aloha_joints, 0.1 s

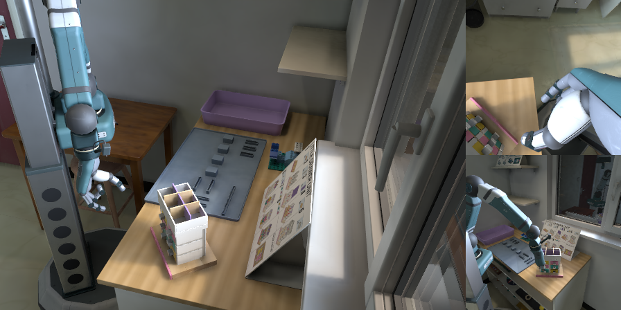R joints 92 17 119 36 81, 80 -451 234, 59 -3 -80, -79 -18 -58, 40, tips 15 9 124, 15 84 126, 6 44 74. Torso joints 656. Base. Camera 49 -1319 948, 34 75 -56, 92 -38 5
[1.605, 0.296, 2.074, 0.634, 1.409, 0.41, 0.015, 0.009, 0.124, 0.015, 0.084, 0.126, 0.006, 0.044, 0.074, 0.656, 0.000, 0.000, 0.000]

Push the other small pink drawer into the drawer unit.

done
